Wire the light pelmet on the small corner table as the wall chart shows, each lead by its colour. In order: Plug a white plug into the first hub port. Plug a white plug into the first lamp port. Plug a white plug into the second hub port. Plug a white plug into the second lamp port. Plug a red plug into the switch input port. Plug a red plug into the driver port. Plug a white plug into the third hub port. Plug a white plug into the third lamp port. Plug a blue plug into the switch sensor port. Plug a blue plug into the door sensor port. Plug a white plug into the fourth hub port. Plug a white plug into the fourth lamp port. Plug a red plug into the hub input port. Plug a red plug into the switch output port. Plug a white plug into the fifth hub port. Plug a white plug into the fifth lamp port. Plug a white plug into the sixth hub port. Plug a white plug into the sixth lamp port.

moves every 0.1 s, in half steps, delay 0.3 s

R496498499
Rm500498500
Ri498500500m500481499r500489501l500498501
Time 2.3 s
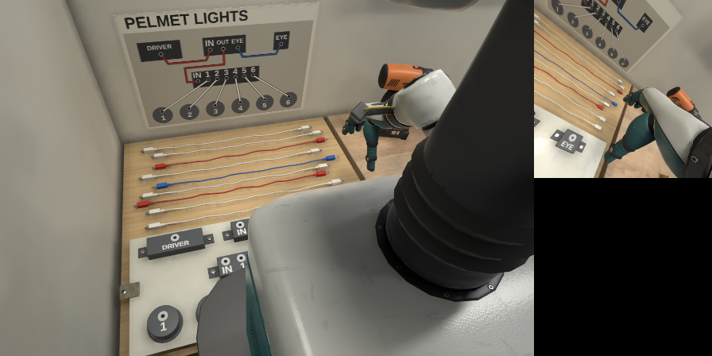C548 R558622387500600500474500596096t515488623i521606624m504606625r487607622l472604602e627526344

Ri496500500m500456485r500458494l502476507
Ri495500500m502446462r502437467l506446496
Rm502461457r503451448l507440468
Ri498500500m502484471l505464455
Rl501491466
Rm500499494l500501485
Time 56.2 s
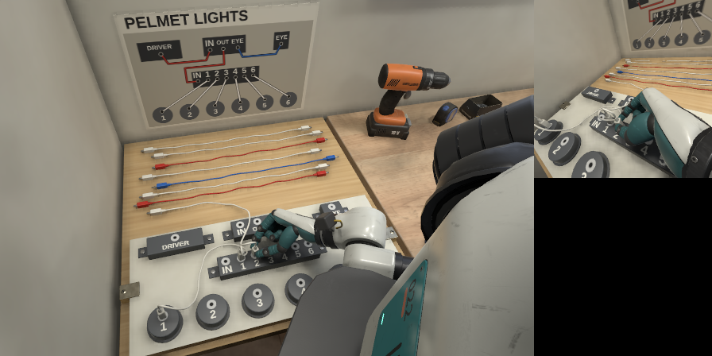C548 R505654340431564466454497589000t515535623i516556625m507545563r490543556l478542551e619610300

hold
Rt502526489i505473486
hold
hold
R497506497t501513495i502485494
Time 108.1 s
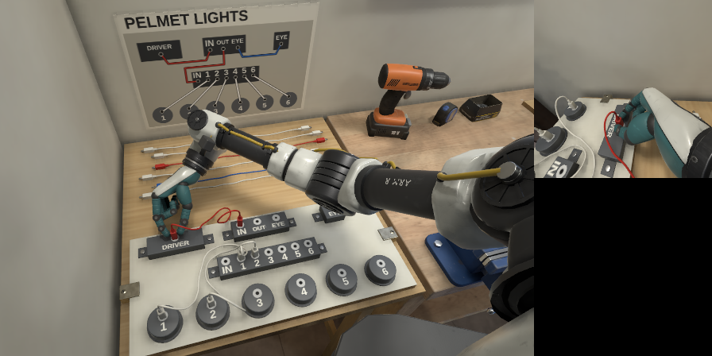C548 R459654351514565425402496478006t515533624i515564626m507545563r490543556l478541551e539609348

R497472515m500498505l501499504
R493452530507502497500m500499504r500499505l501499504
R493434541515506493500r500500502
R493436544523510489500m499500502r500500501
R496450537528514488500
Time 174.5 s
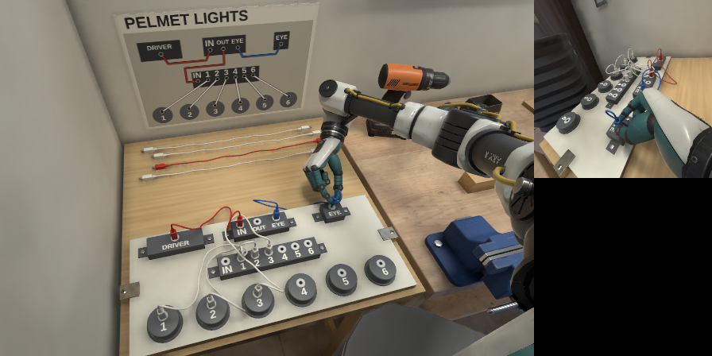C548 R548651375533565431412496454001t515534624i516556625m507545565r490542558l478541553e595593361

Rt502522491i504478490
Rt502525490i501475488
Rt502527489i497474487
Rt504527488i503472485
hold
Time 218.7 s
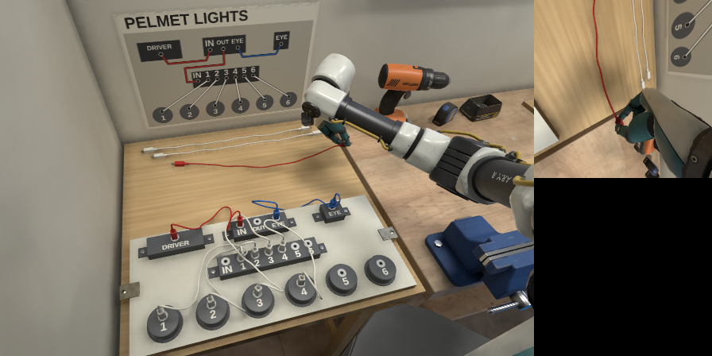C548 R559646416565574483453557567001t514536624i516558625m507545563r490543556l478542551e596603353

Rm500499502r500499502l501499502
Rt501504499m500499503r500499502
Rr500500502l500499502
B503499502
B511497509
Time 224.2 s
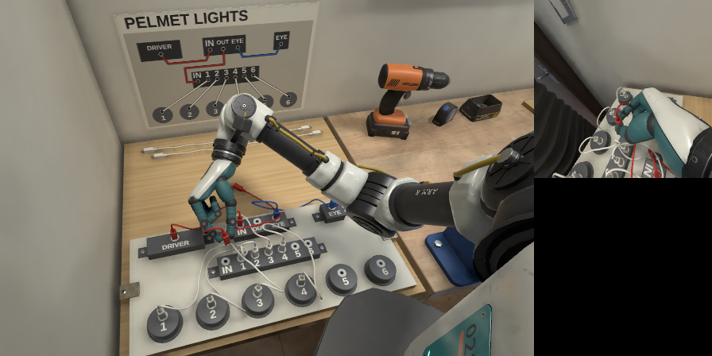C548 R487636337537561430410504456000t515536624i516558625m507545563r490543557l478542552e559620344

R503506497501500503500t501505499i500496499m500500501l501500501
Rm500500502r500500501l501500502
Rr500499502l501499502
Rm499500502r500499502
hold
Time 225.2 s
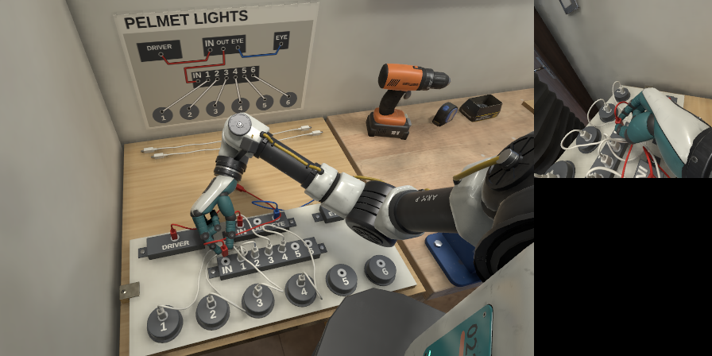C548 R487647337533564430411496454001t515536624i516559625m506544566r490542559l479540553e559622341

R499512497
R501506498
hold
hold
R501498498
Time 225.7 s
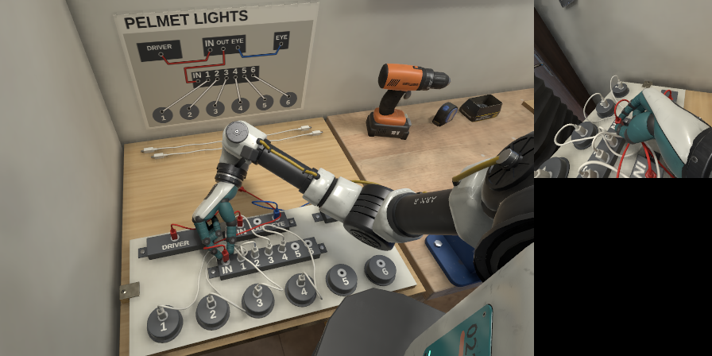C548 R487652337533563430411496454001t515536624i516559625m506544566r490542559l479540553e558622340

hold
Rt501507498i501493498m500500501r500500501l500500501
Rt501512496i502488496
Rt501513496i502487496m500500499r500501499l500501499
R501500498m500500498r500501498
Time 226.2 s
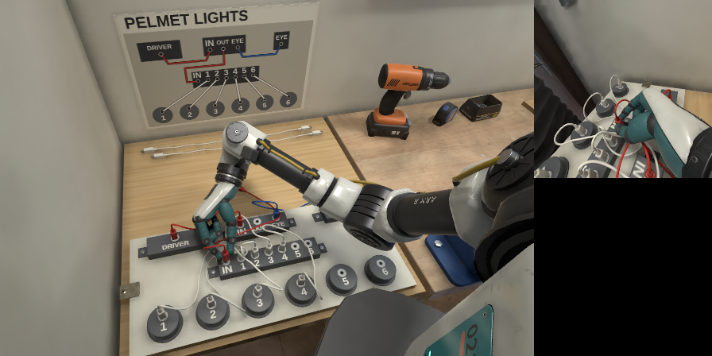C548 R487652338533564430411496454001t515536624i516559625m506544566r490542559l478540553e558622340

R501504498t501513496i502487495m500500497r500501497l500501498
R501506496t502515495i503485494m500501498
R501506496t502518494i503482493
Rt502521492i503480492
Rt502524490i504477490
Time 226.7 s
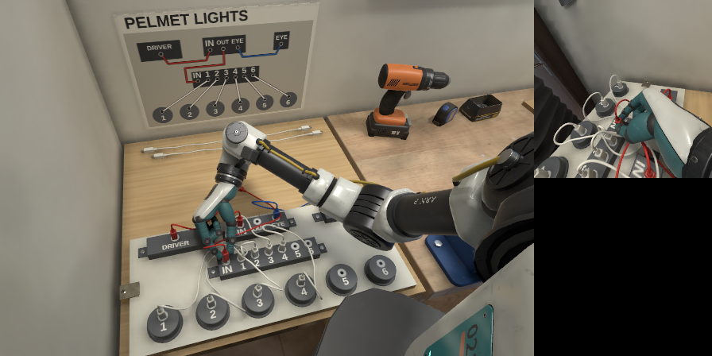C548 R487652338533564430411496454000t515536624i516558625m506544564r490543557l478542552e558622340

Rt503526488i505475488
Rt503529487i506472486
Rt503528487m500500499
R503504497
R503508497l500500499
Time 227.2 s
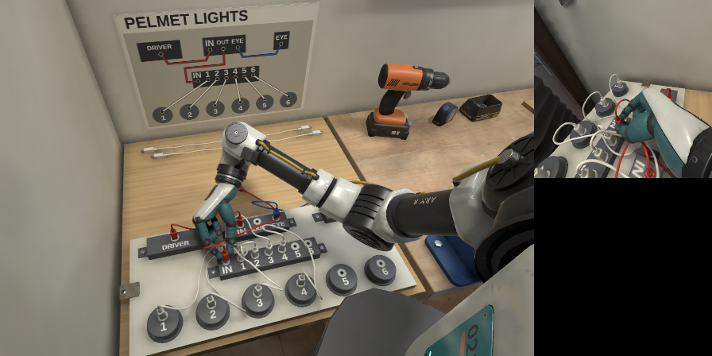C548 R487652338533564430411496454000t516537624i516558625m506545563r490543556l478542551e558622339

R503512497
R506514496503500499500
R506516496
R506518496
R506516496
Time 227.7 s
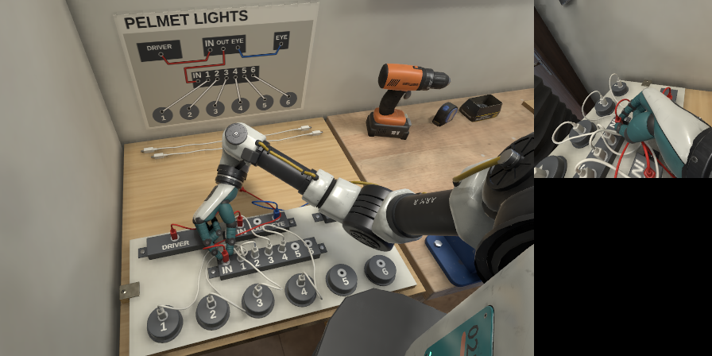C548 R487653338533564430411496454000t517538624i516558625m506545562r490543556l478542551e557622339

hold
R507510498
hold
hold
R501504496t501524489i505474488m500500501l501500501
R498498493t500512495i503486494m500498504r500499504l501500503
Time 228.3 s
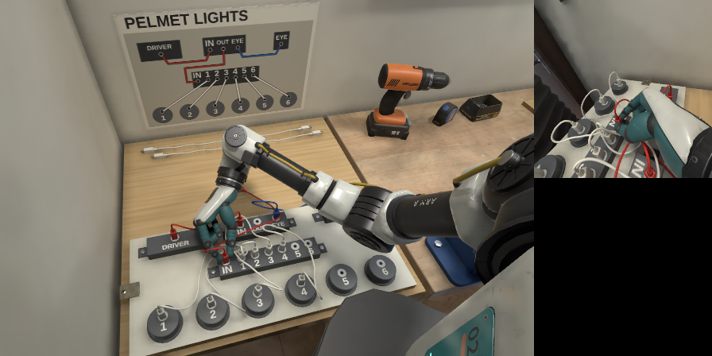C548 R487654338533564431411496454000t517538624i516558625m506545562r490543556l478542551e557623339

R500496494t498497500i500500499m500499506r500496506l500499505
Rt498492500i499506500m500499506r500499505l500498504
R501496496t498492501i498506501m500500504r500500502l500499503
Rt499493501i499505501r500500502
Ri499502500m500500502r500500502l501500502
Ri500500499m500500502r500500502
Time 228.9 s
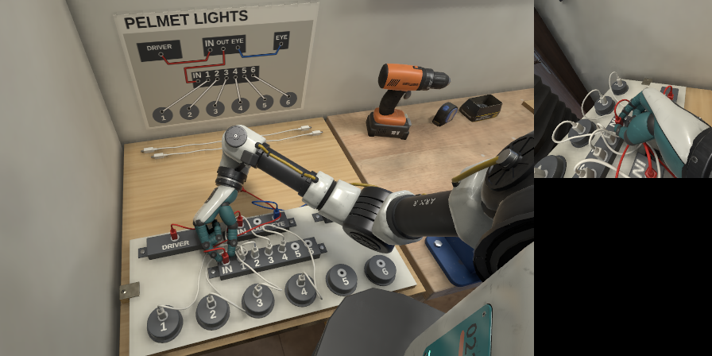C548 R487654337533564431411497454005t515533624i516562625m506544569r490541562l478540556e558623339

Rt500496501i500499500m500500502r500500502l500500502
Rm500500502r500500502
R498488506m500500502
R491470518t499496500m500500502r500500501l501499501
R484448530506498507500
R481426538513496516500
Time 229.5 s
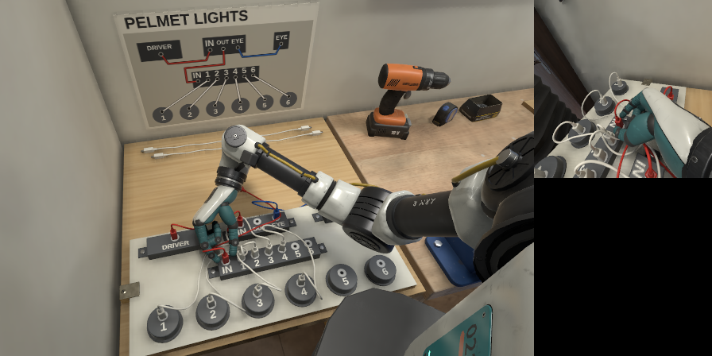C548 R487654337533564431411497454009t515530624i515564626m506543573r490541566l478540559e558623339

R484422541518494524500t500501500
R493440540523492528500t500503500
R502460539527492530500
R511474543527492530500
R516484547527492530500
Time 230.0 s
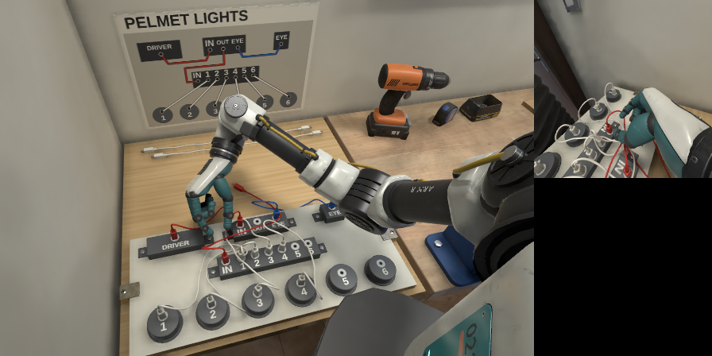C548 R483640346527574438413491451012t515527625i515564626m506543574r490540566l479539560e556618345

R519490550528492528500
R518496552530492529500
R520500553530490529500
R521504551530490529500
R521506551530492529500
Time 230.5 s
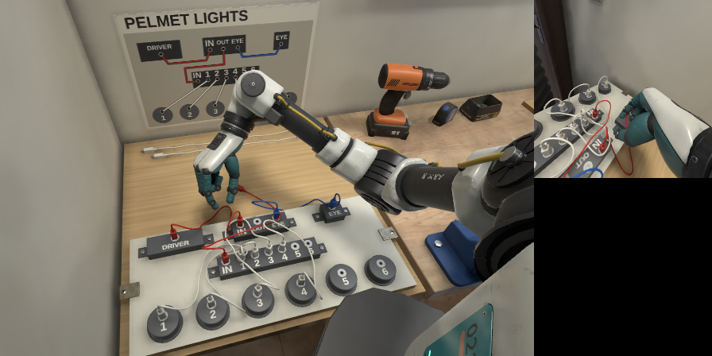C548 R486637359510591460421483442009t515529624i515564626m506543574r490540566l479539560e563613353

R522510549530492529500
R522512549530490529500
R522516549530490529500
R520516548530490527500
R518518543530492527500
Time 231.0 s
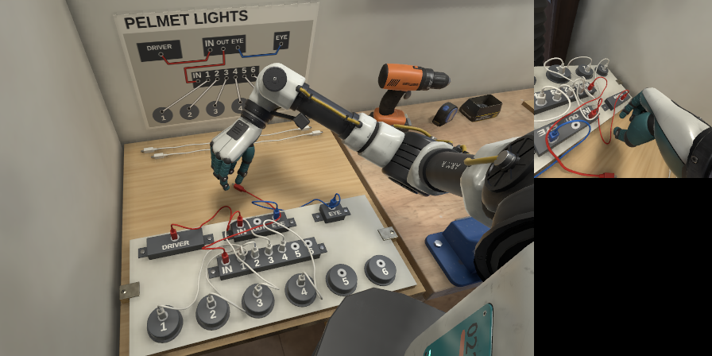C548 R490639374488598484430481431009t515529624i515564626m506543574r490540566l479539560e576607359

R517520539530492527500
R515524534530490527500
R513526527530490527500
R511530517530490527500
R508532507529492526500
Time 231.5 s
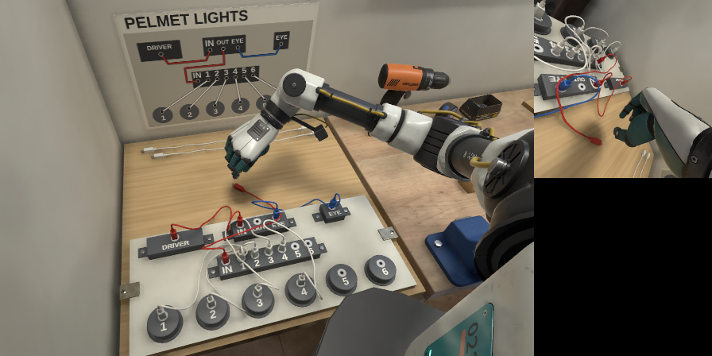C548 R494644386466594508440485421009t515529624i515564626m506543574r490540566l479539560e589599362

R504532501524492522500
R501528496519494516500
R500520496515496512500
R500510496
R501504498505500504500
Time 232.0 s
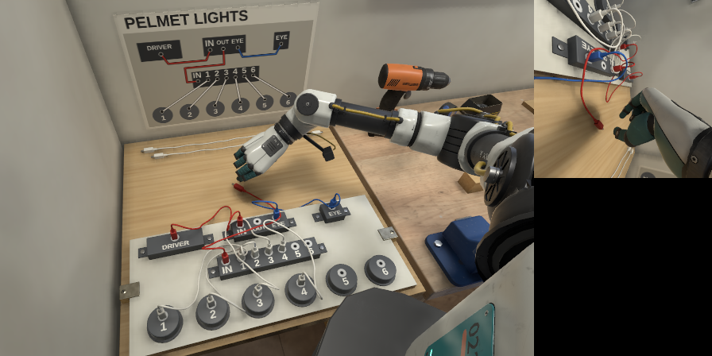C548 R495652390446581525449493414009t515529624i515564626m506543574r490540566l479539560e598595361

R501500498502500501500
R499498497
hold
hold
hold
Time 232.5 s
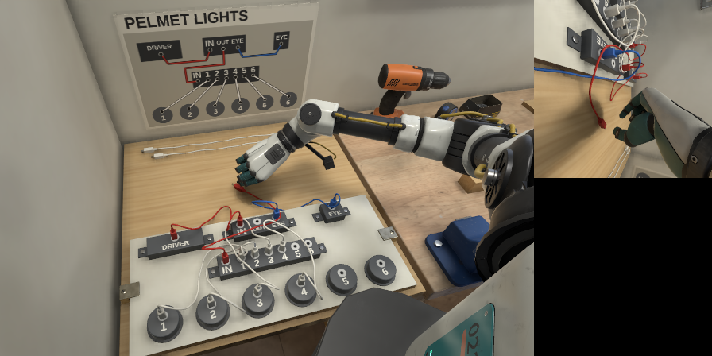C548 R495654390442576529451495413009t515529624i515564626m506543574r490540566l479539560e599596360

hold
R498498499
R496498499
hold
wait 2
R495514502500502500500
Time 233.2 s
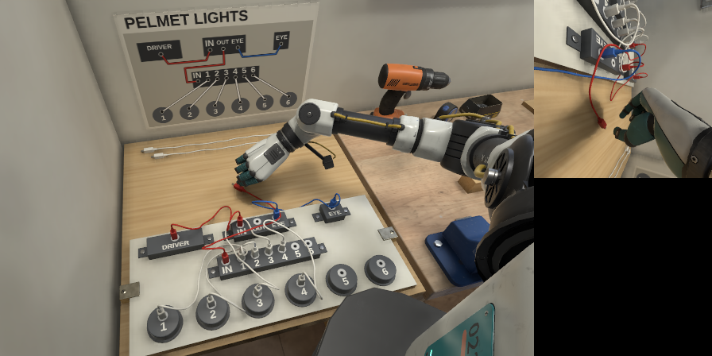C548 R495654390442576529451495413009t515529624i515564626m506543574r490540566l479539560e599597360

R490532505500504500500
R488544504500504500500
R490544503
R496536500
R498524499
hold
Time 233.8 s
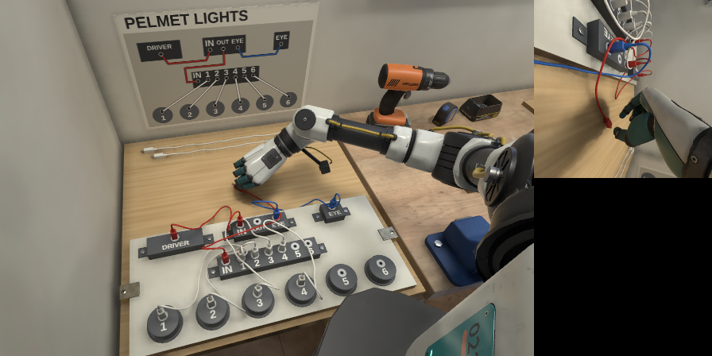C548 R494660391443576530449495414009t515529624i515564626m506543574r490540566l479539560e596603356

hold
hold
R499500497t501505500i501494500
R498500499
R498500499t500505500i500493500
Rt500505500i500494500
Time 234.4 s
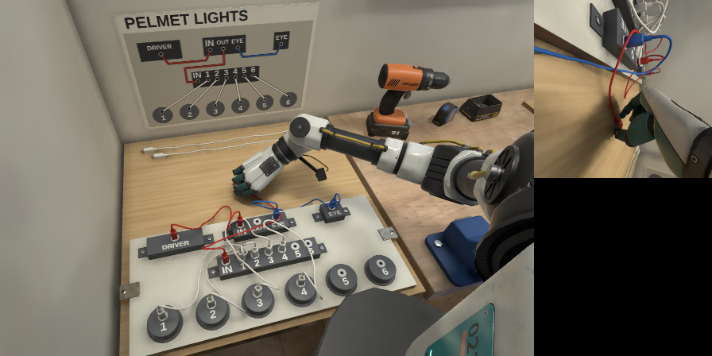C548 R493665392443576530449495414009t515529624i515564626m506543574r490540566l479539560e593608354

Rt500501499i500497499
Rt501505498i501494497m500500499r500500499l500500499
Rt502510497i502490496m500500497r500500497l500500497
Rt502507498i501494498
Rt502506499i501496499m500500497r500500497l501500497
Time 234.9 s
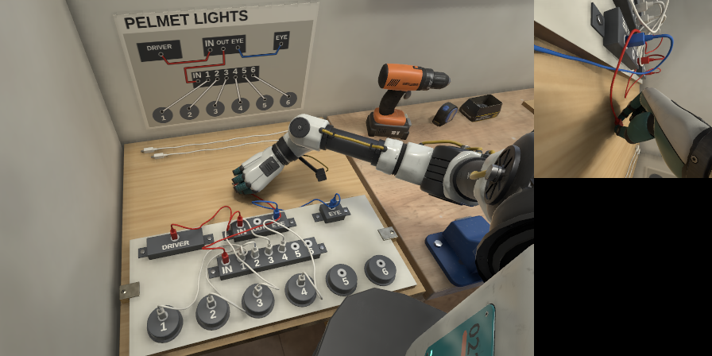C548 R493666392443576530449495414002t514534625i516558626m506543574r490540566l479539560e592608354

R499486497m500500497r500500497
R497466497498502499500m500500497l500501498
R496440499491504495500m500500497r500501498
R497422501481508488500
R497420501472510483500
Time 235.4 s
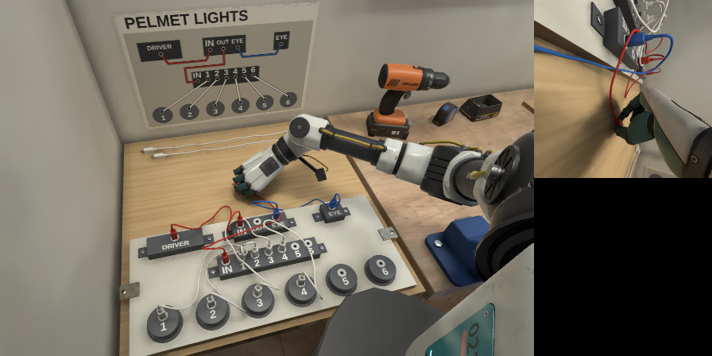C548 R493665392443576530449495414001t515534624i516557626m507544570r490540562l479539556e592608354

R500432496469512481500
R501448487469512480500
R504460478469512480500
R507468471470510478500
R511472466468510477500
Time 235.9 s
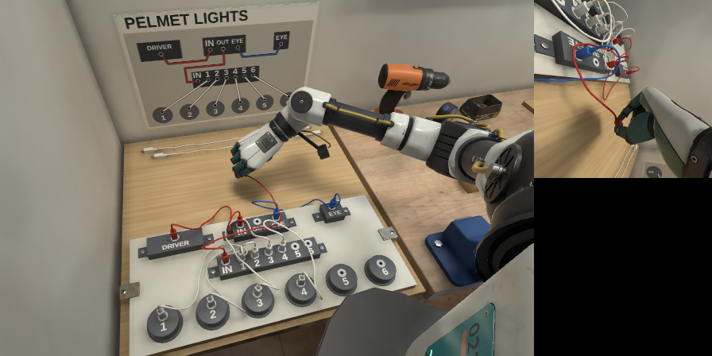C548 R493650392453586520442487420001t515534625i516557626m507544567r490541560l479540555e594598361

R513474462468510477500
R513476462470510478500
R511476459470510478500
R511476459470510478500
R511476459470510478500
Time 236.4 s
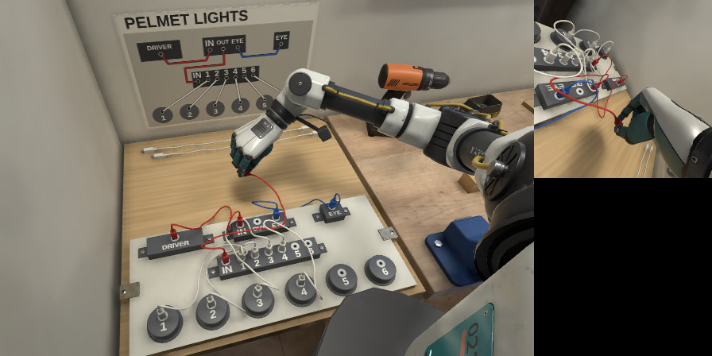C548 R496643384471596499431478430001t515534625i516557626m507544567r490541560l479540555e592595364

R511476459470510478500
R510476463471510476500
R510478463471512476500
R509482465469512475500
R510486468471512476500
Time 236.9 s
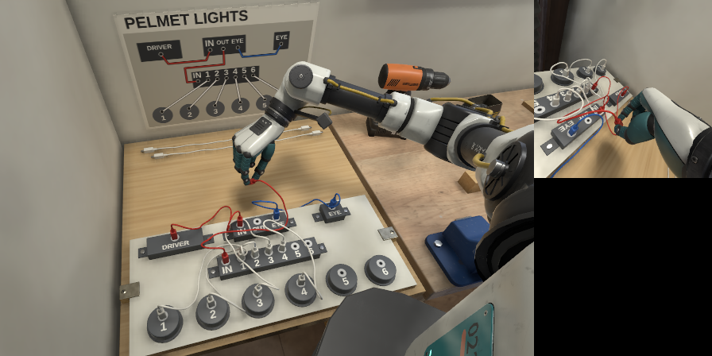C548 R500637374488596476422476443001t515534625i516557626m507544567r490541560l479540555e592593365

R507492471470512478500
R506498474470512478500
R502508479470512478500
R498518489473514477500
R497530497474514477500
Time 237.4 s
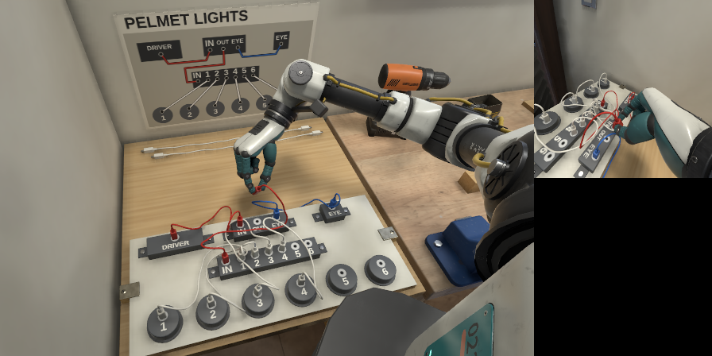C548 R503633365504588452412481457001t515534625i516557626m507544567r490541560l479540555e592594365

R497540503476514478500
R496544505479512481500
R497540503484510485500
R498530499489508489500
R499518497494506493500i501494498
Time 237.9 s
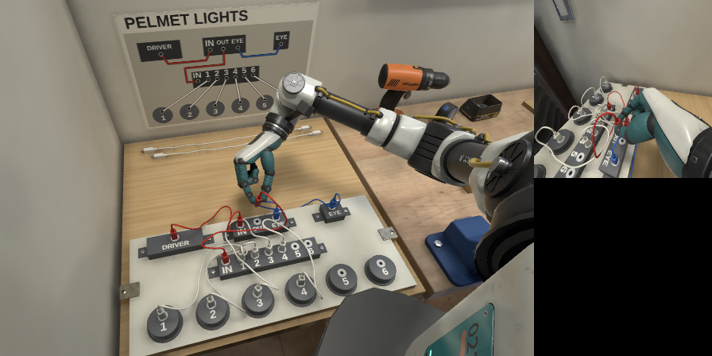C548 R503639362513572432405490472001t515534625i516557626m507544567r490541560l479540555e586602360

R499508497
hold
hold
R501496498
hold
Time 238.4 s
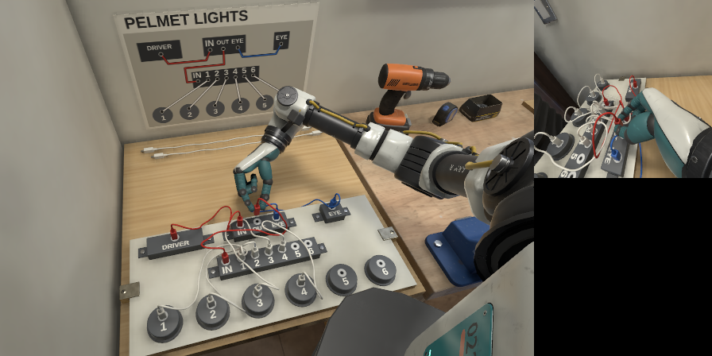C548 R503646363514564424402495479001t515534625i517557626m507544567r490541560l479540555e582607357

R501498498
R503510499
R504520500
R505524498
R503520499
R501514498501500498500
R499508497
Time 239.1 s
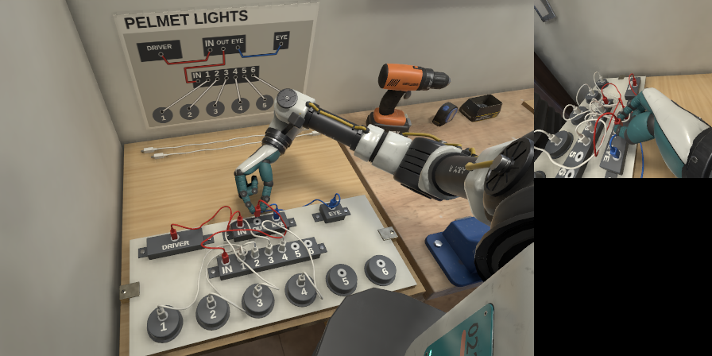C548 R503648363514564424402495479001t515534625i517557626m507544567r490541560l479540555e581608357

R499504497
hold
Rt500507498i500493498r499501499l500501499
Rt500508497i500492497m500501498r499501498
Rt500510497i501490497r500501498l500501498
